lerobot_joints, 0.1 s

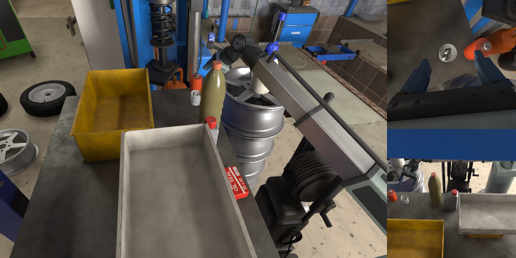R joints 65 109 206 228 16 -76 122, 528 -879 175, 47 -37 -80, -19 -93 32, 80. Camera 788 -35 679, -18 -70 -69, -98 20 5
{"j1.pos": 64.8, "j2.pos": 109.3, "j3.pos": 205.6, "j4.pos": 227.8, "j5.pos": 16.1, "j6.pos": -75.8, "j7.pos": 122.0, "grip.pos": 85}

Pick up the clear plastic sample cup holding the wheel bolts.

{"j1.pos": 65.3, "j2.pos": 107.8, "j3.pos": 198.0, "j4.pos": 220.1, "j5.pos": 19.2, "j6.pos": -70.6, "j7.pos": 129.2, "grip.pos": 85}
